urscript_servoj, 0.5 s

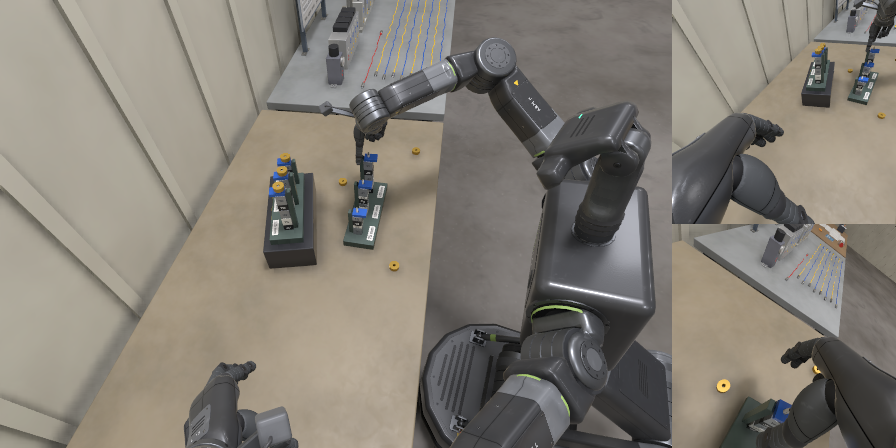R joints 135 25 -116 84 -90 103 -52, 575 -214 177, 12 3 -99, 21 -98 0, 89, tips 15 -4 124, 24 98 126, 6 101 125, -9 40 66, -21 39 59. L joints 133 62 -75 45 115 -116 -17, 435 484 335, -21 -37 -91, -87 50 0, 96, tips 15 12 123, 21 -106 124, 4 -106 125, -13 -107 122, -28 -104 102. Torso joints 190. Base. Camera 258 557 871, 31 -56 -77, -91 -40 -8
servoj([2.3482, 0.4286, -2.0302, 1.4577, -1.5723, 1.7974, -0.9066]) # right
rq_move(20) # right
set_thumb([0.015, -0.004, 0.124]) # right
set_index([0.024, 0.098, 0.126]) # right
set_middle([0.006, 0.101, 0.125]) # right
set_ring([-0.009, 0.040, 0.066]) # right
set_little([-0.021, 0.039, 0.059]) # right
servoj([2.3138, 1.0905, -1.3106, 0.7853, 2.0093, -2.0200, -0.2984]) # left
rq_move(0) # left
set_thumb([0.015, 0.012, 0.123]) # left
set_index([0.021, -0.106, 0.124]) # left
set_middle([0.004, -0.106, 0.125]) # left
set_ring([-0.013, -0.107, 0.122]) # left
set_little([-0.028, -0.104, 0.102]) # left
set_torso([0.190])
set_base([0.000, 0.000, 0.0000])

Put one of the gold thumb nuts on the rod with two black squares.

servoj([2.1458, 0.2487, -2.0754, 1.0087, -1.6026, 1.7732, -1.0462]) # right
rq_move(129) # right
set_thumb([0.015, 0.017, 0.124]) # right
set_index([0.024, 0.079, 0.125]) # right
set_middle([0.006, 0.078, 0.125]) # right
set_ring([-0.009, 0.040, 0.065]) # right
set_little([-0.021, 0.039, 0.058]) # right
servoj([2.3150, 1.0922, -1.3099, 0.7894, 2.0105, -2.0203, -0.2952]) # left
